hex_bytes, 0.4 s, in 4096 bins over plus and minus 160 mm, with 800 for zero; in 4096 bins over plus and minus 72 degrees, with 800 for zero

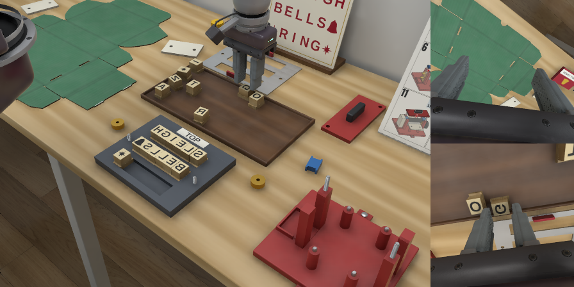R 62 551 826, -1 100 -1, -76 0 65, 30. L -503 344 932, 0 100 0, -95 0 30, 94. Base. Camera 1396, -1 66 75, 100 1 0

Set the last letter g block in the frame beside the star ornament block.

8028068CD8008017F9AE7800800800800800800000800800800
